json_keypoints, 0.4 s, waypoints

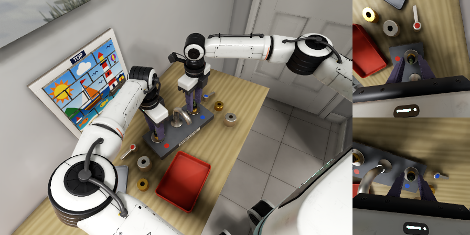R 573 -17 68, 0 0 -100, 30 -95 0, 43. L 546 172 68, 0 0 -100, 99 14 0, 43. Base. Camera 174 281 660, 52 -28 -81, -54 -84 -6
{"right": {"points": [573.9, -17.6, 187.6, 563.9, 12.5, 67.7, 582.9, -47.3, 67.5]}, "left": {"points": [545.8, 171.0, 187.9, 576.8, 175.8, 67.9, 514.6, 167.2, 67.9]}, "base": [0.0, 0.0, 0.000]}

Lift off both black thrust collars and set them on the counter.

{"right": {"points": [573.7, -17.7, 187.6, 570.3, -7.8, 67.6, 576.4, -27.1, 67.5]}, "left": {"points": [545.8, 170.9, 187.4, 556.0, 172.7, 67.4, 535.7, 170.0, 67.4]}}
